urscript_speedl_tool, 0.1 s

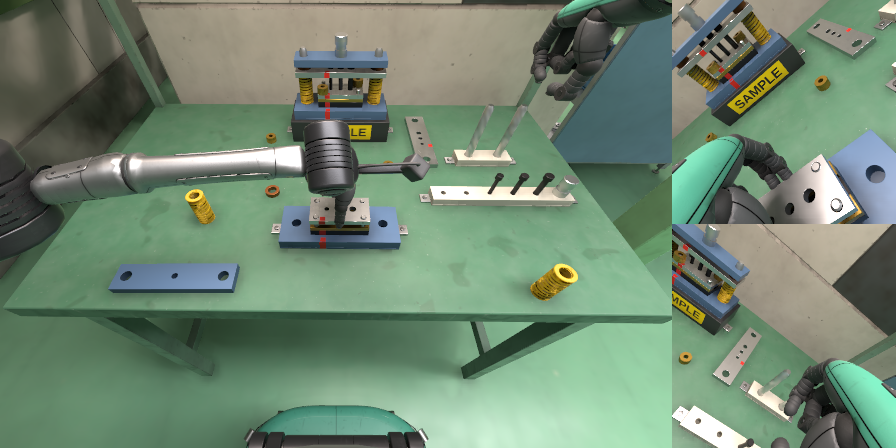R 287 193 384, 0 100 1, 2 -1 100, 11, tips 17 28 106, 18 65 108, 7 44 74, -10 40 66, -22 39 59. L 7 388 343, -1 100 0, -1 0 -100, 52, tips 15 -12 124, 23 -79 125, 6 -79 125, -10 -42 56, -22 -41 51. Base. Head 0 44. Camera 459, 0 79 62, 100 0 0

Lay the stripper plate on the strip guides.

speedl(in_tool([0.000, 0.000, 0.000, 0.00, 0.00, 0.00]), a=5) # right
rq_move(224) # right
set_thumb([0.000, 0.000, 0.000]) # right
set_index([0.000, 0.000, 0.000]) # right
set_middle([0.000, 0.000, 0.000]) # right
set_ring([0.000, 0.000, 0.000]) # right
set_little([0.000, 0.000, 0.000]) # right
speedl(in_tool([0.001, -0.002, 0.026, 0.00, 0.00, 0.00]), a=5) # left
rq_move(155) # left
set_thumb([0.000, 0.000, 0.000]) # left
set_index([0.000, 0.000, 0.000]) # left
set_middle([0.000, 0.000, 0.000]) # left
set_ring([0.000, 0.000, 0.000]) # left
set_little([0.000, 0.000, 0.000]) # left
set_base([0.000, 0.000, 0.00])
set_head([0.00, 0.00])
